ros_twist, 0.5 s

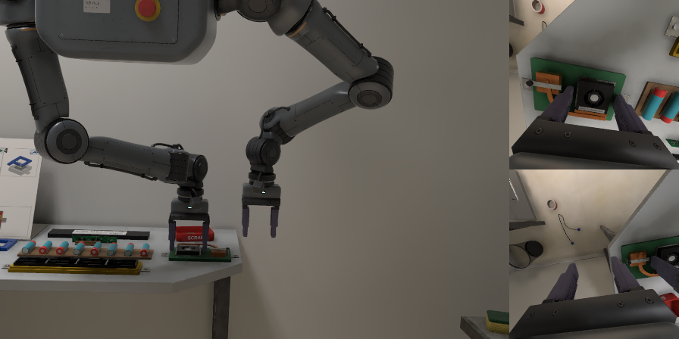R 321 -246 82, 0 0 -100, -17 99 0, 61. L 331 -62 28, 0 0 -100, -17 98 0, 74. Base. Camera -1198 -365 460, 99 9 -14, 10 -99 5

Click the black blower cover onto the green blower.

right_twist: {linear: {x: 0.000, y: 0.000, z: 0.000}, angular: {x: 0.00, y: 0.00, z: 0.00}}
right_gripper: {position: 0.061}
left_twist: {linear: {x: -0.006, y: 0.026, z: 0.119}, angular: {x: 0.00, y: 0.00, z: 0.00}}
left_gripper: {position: 0.074}
cmd_vel: {linear: {x: 0.000, y: 0.000}, angular: {z: 0.000}}
